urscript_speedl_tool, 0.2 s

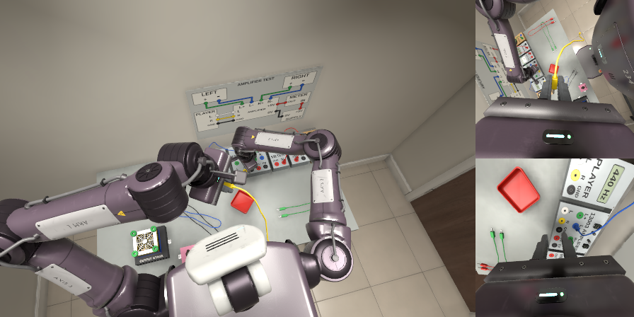R 46 1099 517, 8 99 9, -53 -3 85, 27. L -18 614 237, 37 92 14, -31 27 -91, 11. Base. Camera 2067, 0 89 45, 100 0 0

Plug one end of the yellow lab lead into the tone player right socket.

speedl(in_tool([0.001, 0.003, 0.001, 0.00, 0.00, 0.00]), a=5) # right
rq_move(193) # right
speedl(in_tool([0.020, -0.011, -0.042, 0.01, 0.03, 0.00]), a=5) # left
rq_move(255) # left
set_base([0.000, 0.000, 0.00])
